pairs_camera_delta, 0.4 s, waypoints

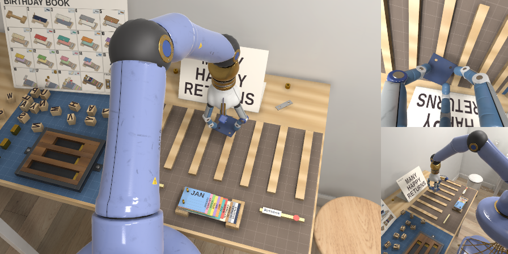R 93 -19 1052, 7 61 79, -82 -41 40, 48, tips 0 -39 147, 23 17 150, -23 17 150. Base. Camera 896, -7 -62 -78

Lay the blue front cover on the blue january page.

position x=-22 y=+54 z=-43 rotation rx=+1.7 ry=+19.5 rz=+24.9 grip=-15 thumb thumb_x=+0 thumb_y=+16 thumb_z=-4 index index_x=-4 index_y=-8 index_z=-2 middle middle_x=+4 middle_y=-8 middle_z=-2 | base forward=+0 left=+0 turn_left=+0.0
